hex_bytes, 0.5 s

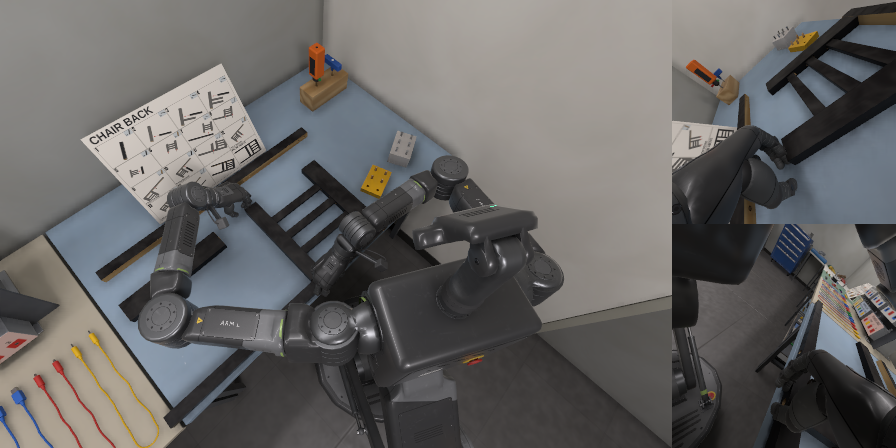R 42 912 234, 1 100 -2, -68 -1 -73, 21, tips 15 29 125, 24 64 126, 9 65 125, -10 40 66, -21 39 59. L -241 910 467, 0 100 2, -68 1 -73, 20, tips 15 -29 124, 21 -64 125, 6 -64 125, -10 -40 66, -22 -39 60. Base. Camera 930, 6 90 43, 100 -7 0

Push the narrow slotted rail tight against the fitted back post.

7E18017F9800800800CD18008008008008008007E97E17FC800800800800800800845804801800800800CA480080080082980E7FE800800800800800800800800800800800800
